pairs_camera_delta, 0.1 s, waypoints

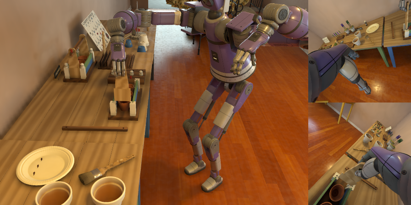R -153 -144 1377, 1 84 54, 6 54 -84, 2, tips 17 41 124, 22 59 125, 4 58 123, -12 68 122. L 351 -141 1130, -1 85 53, 83 -29 47, 96, tips 15 12 123, 21 -106 124, 4 -106 125, -13 -107 122. Base. Camera 1663, 1 -85 -53

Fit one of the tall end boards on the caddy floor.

R: position x=+0 y=+4 z=+0 rotation rx=-0.2 ry=+0.4 rz=+0.4 grip=-2 thumb thumb_x=+0 thumb_y=+16 thumb_z=-6 index index_x=-1 index_y=-8 index_z=-3 middle middle_x=+0 middle_y=-7 middle_z=-3 ring ring_x=+0 ring_y=+1 ring_z=+0 | L: position x=+0 y=-1 z=+1 rotation rx=-0.1 ry=-0.1 rz=+0.1 | base forward=+0 left=+0 turn_left=+0.0
